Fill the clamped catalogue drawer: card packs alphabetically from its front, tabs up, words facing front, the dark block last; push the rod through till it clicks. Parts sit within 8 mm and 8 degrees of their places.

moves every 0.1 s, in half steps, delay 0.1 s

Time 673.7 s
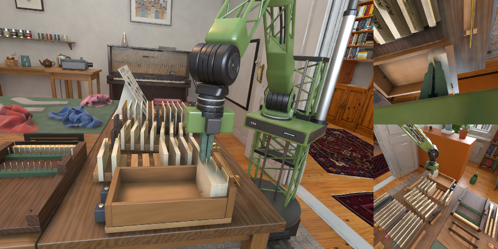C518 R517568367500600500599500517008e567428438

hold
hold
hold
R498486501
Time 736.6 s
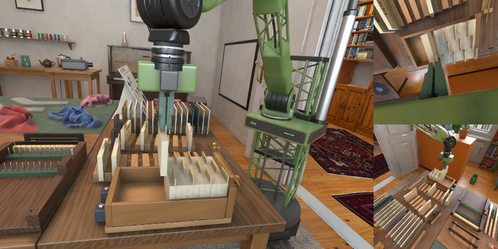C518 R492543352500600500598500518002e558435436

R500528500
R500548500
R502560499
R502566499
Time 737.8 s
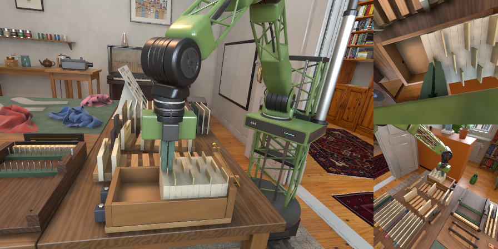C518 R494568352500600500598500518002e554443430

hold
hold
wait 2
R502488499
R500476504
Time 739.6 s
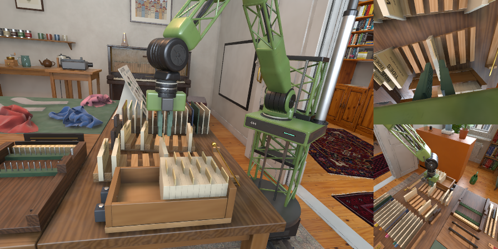C518 R487565401500600499597500523016e549423459

R500502519
hold
hold
R499500498
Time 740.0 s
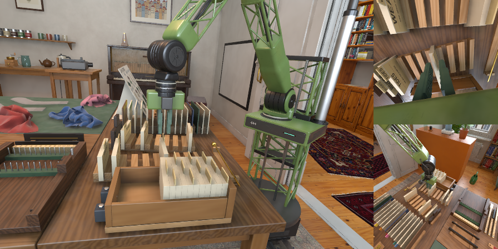C518 R487565405500600500597500523016e549422460

hold
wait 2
R500514500
R497526499
R497528499
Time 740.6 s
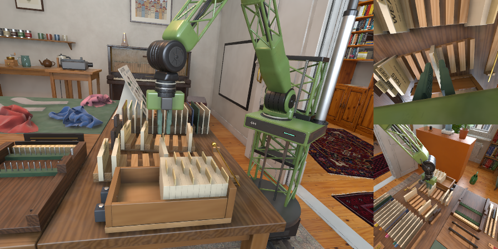C518 R487567405500600500597500523016e548424459

R500520500
R500512500
hold
hold
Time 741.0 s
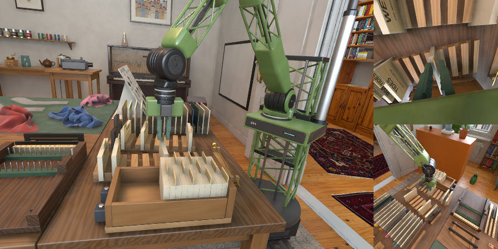C518 R486571404500600500597500523016e547425458

R500500500500502500484
hold
hold
hold
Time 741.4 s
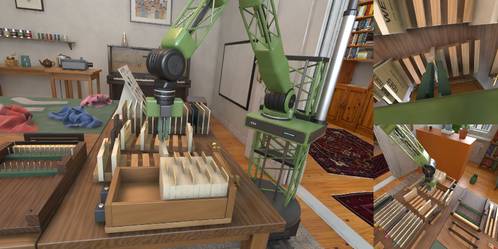C518 R486571404500600500598500522003e547425458

hold
hold
R500496500
R500482500
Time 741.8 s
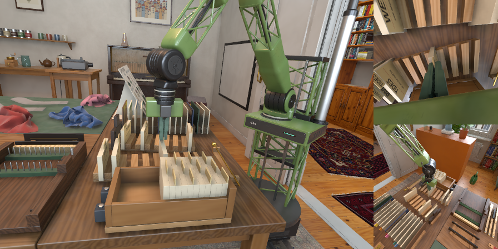C518 R486571404500600500597500522002e547425458

R500462500
R500432500
R501406497
R502392487
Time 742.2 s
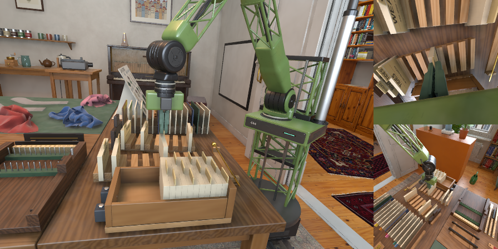C518 R486560404500600500598500522002e552419463

R501400471
R502434438
R502466407500502500500
R502494389500504500500
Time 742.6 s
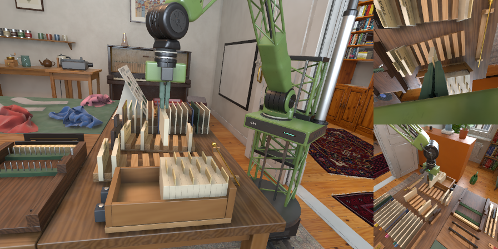C518 R487542395500600500598500522002e557417460

R503502386498504501500
R502504389498504501500
R502504396
R501504422498502501500
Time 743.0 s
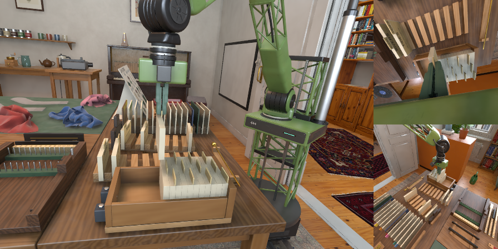C518 R487542371500600500598500519002e556428446

R500504451
R500500477
hold
R500498500
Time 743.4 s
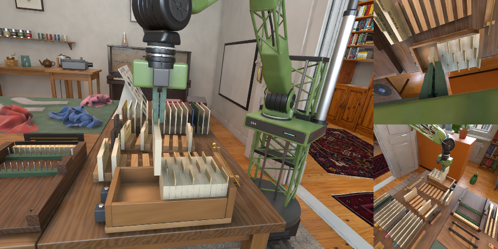C518 R487543361500600500598500518002e555431442

hold
hold
R500514500
R500530500
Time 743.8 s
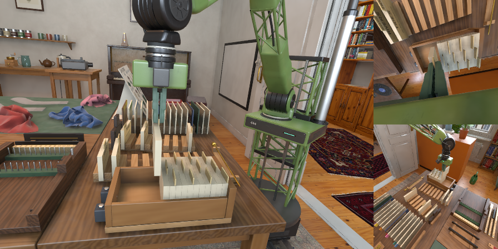C518 R487544361499600500598501518002e555432441

R500548500
R501560502500502500500
R501566502
R500564500
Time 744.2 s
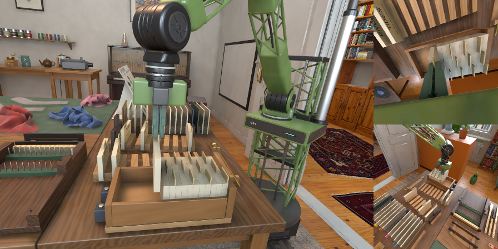C518 R487556361500600500598500517002e553436439

R504556502
R506548501
R507534500
R508522502
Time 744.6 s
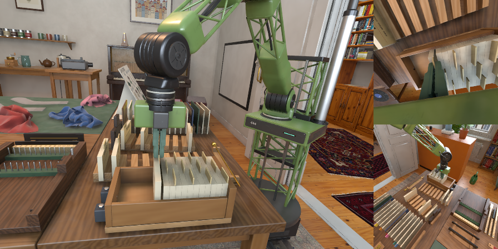C518 R488566362500600500598500517002e551439436

R506510501
R502504499500500500510
R500502500
hold
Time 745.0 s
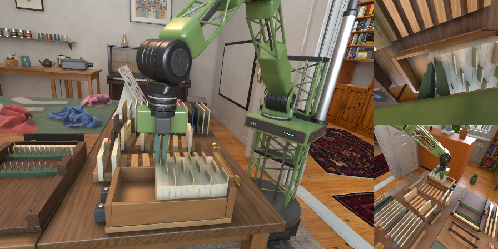C518 R489568362499600500598501518012e551440435

hold
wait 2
R500486500
R501472506
R512470535
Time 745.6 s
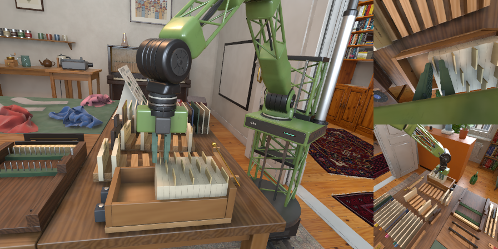C518 R489566362500600500598500518016e552439437

R522478566500502500500
R528490588500504500500
R531500596500506500500
R531506601502506499500
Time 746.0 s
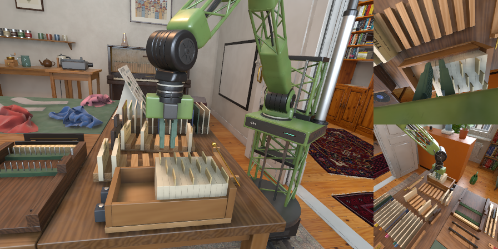C518 R494562377499600500599501516016e555427447

R532504602502506499500
R532504602
R533504600500504500500
R531506601500506500500
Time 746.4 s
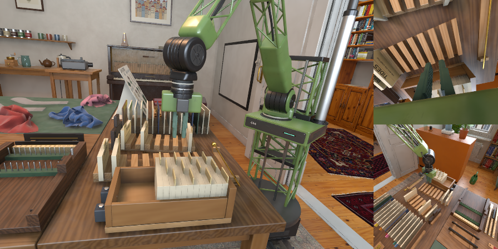C518 R501564399499600500599501512016e559417459

R533506600502506499500
R532504598502504499500
R529504590502504499500
R521502569
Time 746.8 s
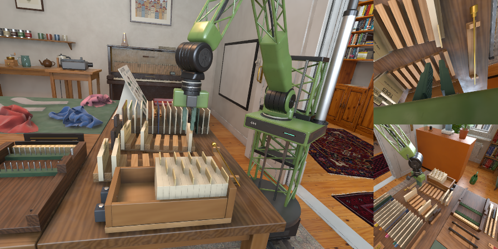C518 R507565418499600500600501508016e561411467

R513504544502502499500
R507502519
hold
R500500500500500500500
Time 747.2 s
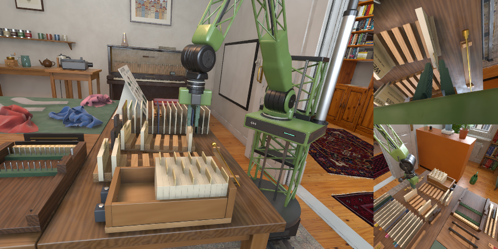C518 R511565428500600500600500507016e562408473

hold
hold
hold
R499514498
R496528498
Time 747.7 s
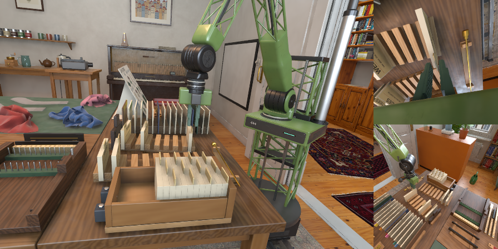C518 R510565428500600500600500507016e561409472

R496530498
R500520500
R503510501500502500500
R500506500
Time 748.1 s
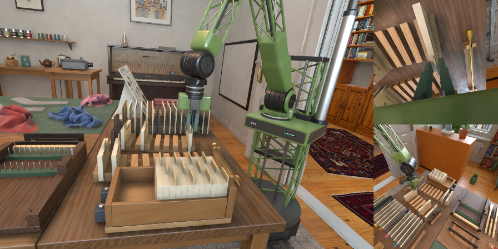C518 R510571428500600500600500507016e558411470

hold
R500500500500500500484
hold
hold
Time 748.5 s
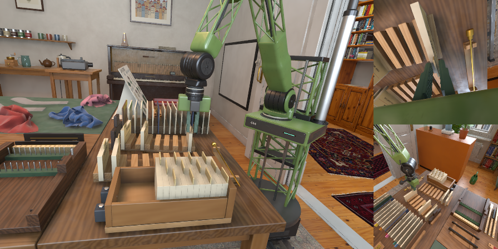C518 R510571428500600500600500506009e558411470

hold
hold
hold
R500498500
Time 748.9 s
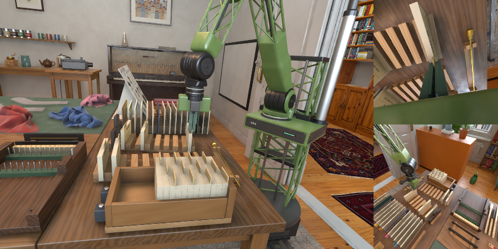C518 R510571428500600500600500506002e558411470

R500484500
R500462500
R500430500
R499406498
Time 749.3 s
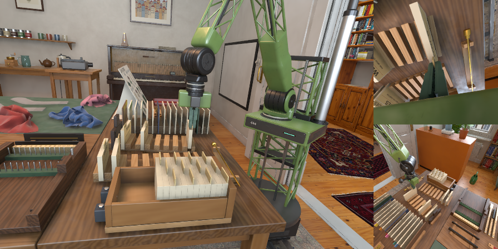C518 R510563428500600500600500506002e563407473

R498392492
R494398478
R486424447
R478456415
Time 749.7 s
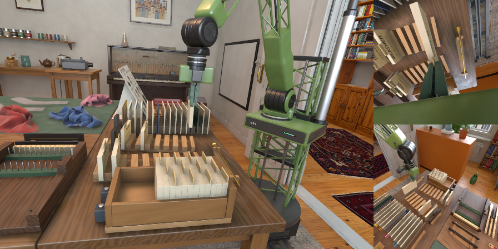C518 R509544425500600500600500506002e571401480

R473484395
R473496390
R473502390
R473502390
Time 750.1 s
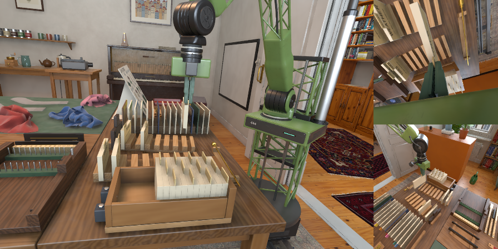C518 R504540402500600501600500506002e569406470

R473502390
R473502390
R473502390
R472500393
